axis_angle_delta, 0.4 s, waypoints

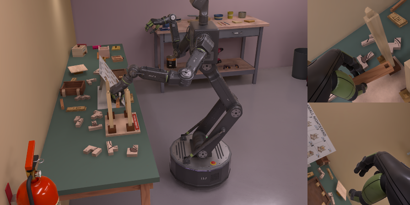R 408 -390 388, 68 -1 -73, 62 55 57, 36, tips 15 21 124, 24 72 125, 7 73 125, -10 40 66, -21 39 59. L 586 467 174, 2 -12 -99, -99 -16 0, 15, tips 15 -30 124, 24 -60 126, 6 -61 125, -10 -43 56, -22 -42 51. Base. Camera 330 2074 952, 2 -90 -44, -100 -1 -3

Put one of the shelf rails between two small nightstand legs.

right position: 0.0 0.0 0.0; rotation: 0.67 0.74 0.07 0.1; gripper: 3.6; thumb: 0.0 -0.1 0.0; index: 0.0 -0.1 0.0; middle: 0.0 0.0 0.0; ring: 0.0 0.0 -0.1; little: 0.0 0.0 0.0
left position: 1.6 0.1 -0.8; rotation: -0.02 0.63 0.78 1.7; gripper: 0.1; thumb: 0.1 -1.2 -0.4; index: -0.1 0.7 -0.2; middle: 0.0 0.5 -0.2; ring: 0.0 0.0 0.0; little: 0.1 0.1 0.1
base: 0.0 0.0 0.0
